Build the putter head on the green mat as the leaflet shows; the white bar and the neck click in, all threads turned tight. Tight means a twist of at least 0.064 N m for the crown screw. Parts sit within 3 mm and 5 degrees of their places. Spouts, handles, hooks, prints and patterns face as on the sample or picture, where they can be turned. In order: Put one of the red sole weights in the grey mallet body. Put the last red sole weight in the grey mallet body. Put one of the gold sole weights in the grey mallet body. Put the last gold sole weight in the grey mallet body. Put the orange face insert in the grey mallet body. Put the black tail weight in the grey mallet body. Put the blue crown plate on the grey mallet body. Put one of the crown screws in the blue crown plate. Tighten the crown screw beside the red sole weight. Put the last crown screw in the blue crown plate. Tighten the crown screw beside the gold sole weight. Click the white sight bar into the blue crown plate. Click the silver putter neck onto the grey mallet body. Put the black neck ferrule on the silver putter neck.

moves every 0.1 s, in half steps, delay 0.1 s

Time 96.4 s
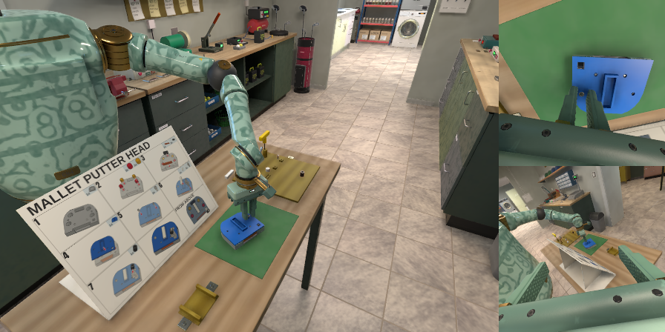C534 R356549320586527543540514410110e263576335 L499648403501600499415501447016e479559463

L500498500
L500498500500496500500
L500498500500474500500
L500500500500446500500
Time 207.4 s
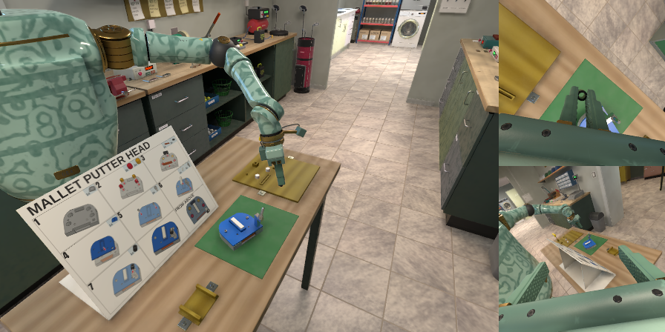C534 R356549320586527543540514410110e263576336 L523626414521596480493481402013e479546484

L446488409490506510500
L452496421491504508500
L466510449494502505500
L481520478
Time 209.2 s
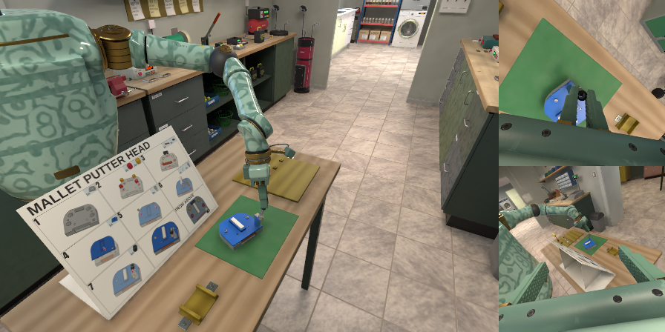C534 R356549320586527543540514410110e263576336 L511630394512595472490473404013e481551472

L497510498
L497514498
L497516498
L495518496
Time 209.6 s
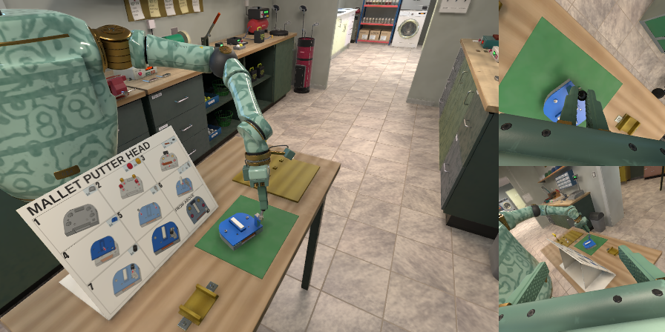C534 R356549320586527543540514410110e263576336 L511631394512595472490473404013e480551471

L495518496
L495518496e500500493
L497518498
L497518498
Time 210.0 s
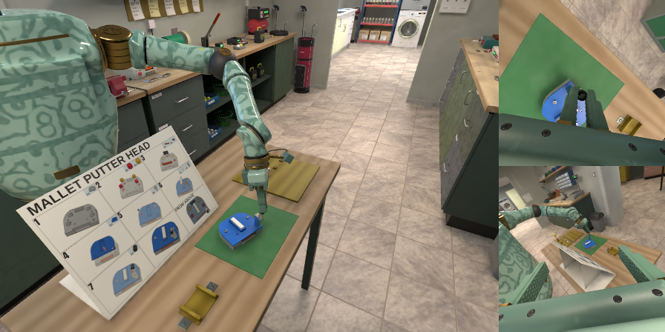C534 R356549320586527543540514410110e263576336 L510633393512595472490473404013e480552470

L497518498
L498518496
L498518496
L495524496
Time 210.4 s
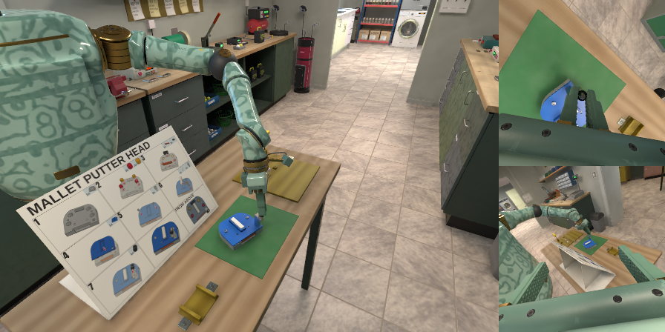C534 R356549320586527543540514410110e263576335 L510635393512595472490473404013e480553469

L495528496
L495528496
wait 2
L497520498
L496514499
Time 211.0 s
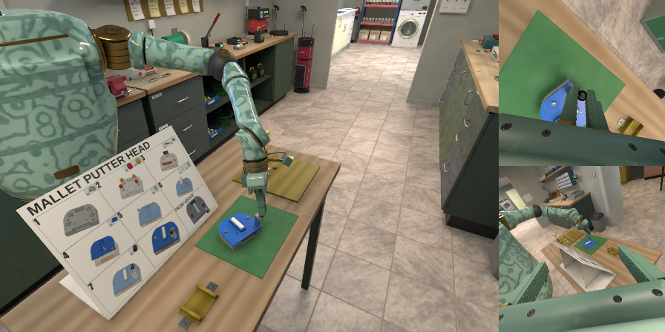C534 R355549321587527543540514410110e264576336 L510635393513595472490473404013e480553469

L497506500
L496500502
hold
L497498500
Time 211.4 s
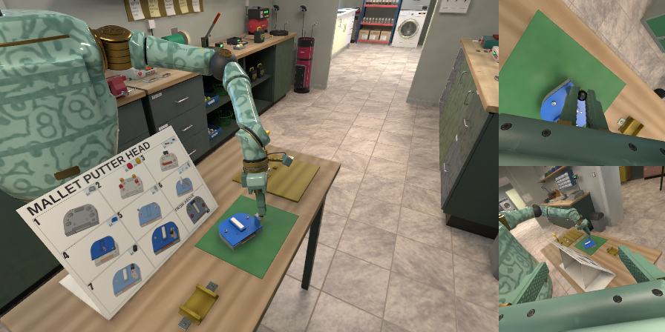C534 R356549320586527543540514410110e263576335 L510635393513595472490473404013e481553469

hold
hold
L499500502500500500510
hold
hold
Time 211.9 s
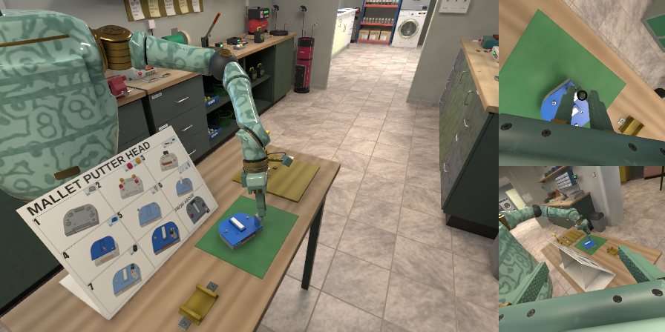C534 R356549320586527543540514410110e263576335 L509635393512595473490474404023e480553469

L500498500
hold
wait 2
L503488502
L505476506
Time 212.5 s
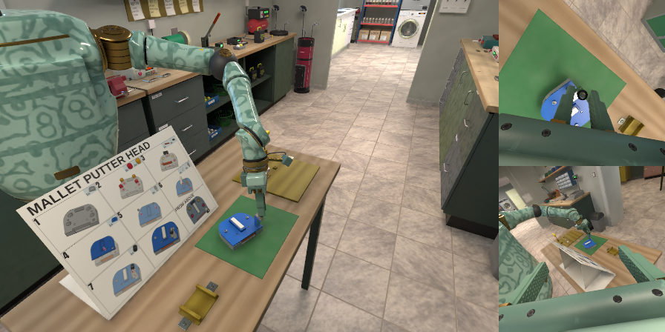C534 R356549320586527543540514410110e263576335 L509635393512595473490474404023e480553470

L505454514
L498438519502498497522
L478432526506498492500
L453434529510496487500
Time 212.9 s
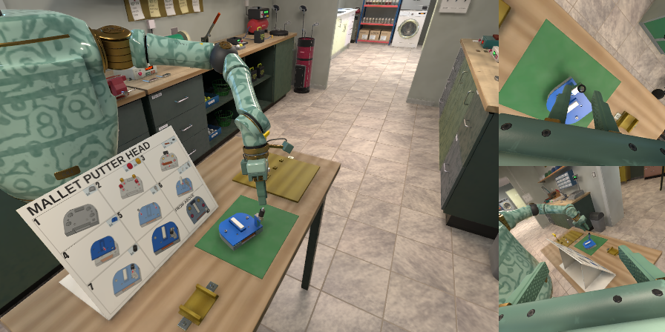C534 R356549320586527543540514410110e263576335 L509625396514595474491475404045e481549474

L441440531509496484500
L443450529509496484500
L456468524508496489500
L473482515506498495500
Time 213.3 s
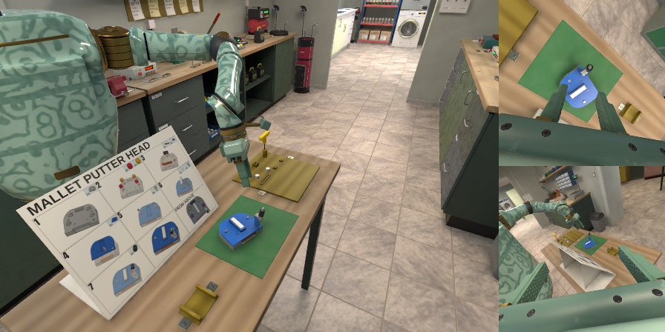C534 R356549320586527543540514410110e263576335 L498613402525595480491482402045e480543482

L488492506
hold
L497500500500500500500
hold
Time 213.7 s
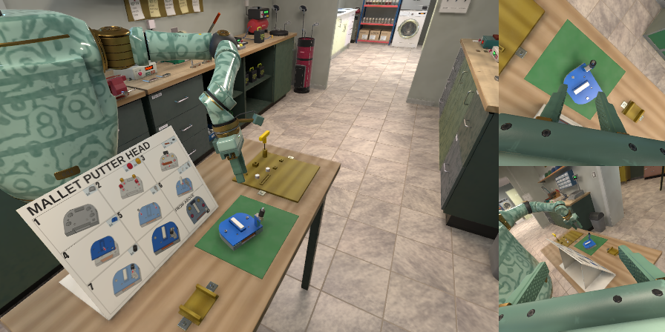C534 R356549320586527543540514410110e263576335 L495611403527595482491484402045e479542483

hold
hold
hold
hold
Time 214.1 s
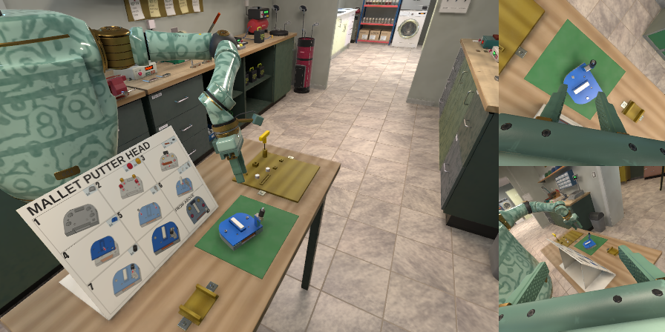C534 R356549320586527543540514410110e263576335 L495612403527595482491484402045e479542483

hold
hold
hold
hold
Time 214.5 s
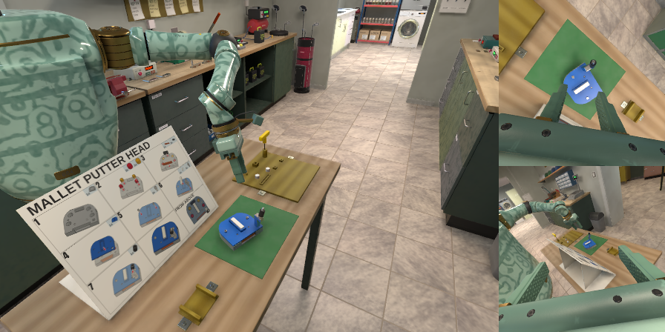C534 R356549320586527543540514410110e263576335 L495612403527595482491484402045e479542483

done
